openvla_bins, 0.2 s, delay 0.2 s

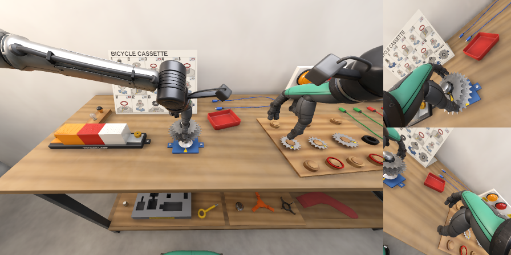R 241 -8 339, 0 74 67, -8 -67 74, 60, tips 15 9 125, 24 85 126, 6 85 125, -10 40 66, -22 39 60. L -22 -10 440, 0 71 70, 2 70 -71, 83, tips 14 5 125, 24 -94 125, 6 -93 126, -10 -43 56, -22 -42 51. Base. Head 0 33. Camera 1274, 0 -74 -67

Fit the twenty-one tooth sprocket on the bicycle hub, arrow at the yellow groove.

128 128 128 128 128 128 160 128 128 128 128 128 128 128 128 128 128 128 128 128 128 128 128 128 128 128 128 128 233 128 130 128 128 126 127 128 126 128 128 128 128 128 128 128 128 128 128 128 128
